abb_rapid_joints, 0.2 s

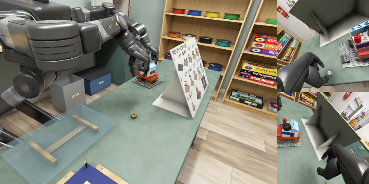R joints 103 42 -89 121 59 -79 74, 497 -97 896, 0 1 -100, 99 14 0, 17, tips 15 25 125, 15 70 125, 6 43 74, -10 40 66, -22 40 59. L joints 116 58 -120 102 70 -43 43, 577 287 822, 0 0 -100, -98 21 0, 17, tips 15 -25 124, 15 -69 125, 6 -44 74, -10 -40 66, -21 -39 60. Torso joints 189. Base. Camera 492 -760 1173, 1 87 -49, 100 3 8
T_ROB_R: MoveAbsJ [102.7,42.4,-88.7,121.5,58.6,-79.5,74.1], vmax, fine, tool0;
T_ROB_R: g_MoveTo 16.9;
T_ROB_R: Set_thumb [15.2,24.6,124.6];
T_ROB_R: Set_index [15.3,69.6,125.2];
T_ROB_R: Set_middle [6.3,43.2,74.1];
T_ROB_R: Set_ring [-9.8,40.1,66.0];
T_ROB_R: Set_little [-21.6,39.6,59.1];
T_ROB_L: MoveAbsJ [115.6,58.1,-119.7,102.1,69.8,-42.7,43.2], vmax, fine, tool0;
T_ROB_L: g_MoveTo 16.7;
T_ROB_L: Set_thumb [15.2,-24.8,123.9];
T_ROB_L: Set_index [15.3,-69.1,125.4];
T_ROB_L: Set_middle [6.3,-43.9,74.2];
T_ROB_L: Set_ring [-9.9,-40.3,65.8];
T_ROB_L: Set_little [-21.3,-39.3,59.5];
Set_torso [189.4];
Set_base [0.0,0.0,0.0];

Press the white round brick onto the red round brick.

T_ROB_R: MoveAbsJ [101.5,42.8,-89.7,121.9,57.0,-78.7,74.5], vmax, fine, tool0;
T_ROB_R: Set_thumb [15.4,24.8,124.6];
T_ROB_R: Set_index [15.5,68.6,125.1];
T_ROB_R: Set_middle [6.1,43.4,73.5];
T_ROB_R: Set_ring [-9.8,40.1,65.4];
T_ROB_R: Set_little [-21.4,39.5,58.8];
T_ROB_L: MoveAbsJ [115.5,58.1,-119.7,102.2,69.6,-42.6,43.4], vmax, fine, tool0;
T_ROB_L: g_MoveTo 17.0;
T_ROB_L: Set_thumb [15.4,-24.6,123.9];
T_ROB_L: Set_index [15.1,-69.4,125.4];
T_ROB_L: Set_middle [6.4,-43.9,74.5];
T_ROB_L: Set_ring [-9.9,-40.4,65.8];
T_ROB_L: Set_little [-21.0,-39.5,58.7];
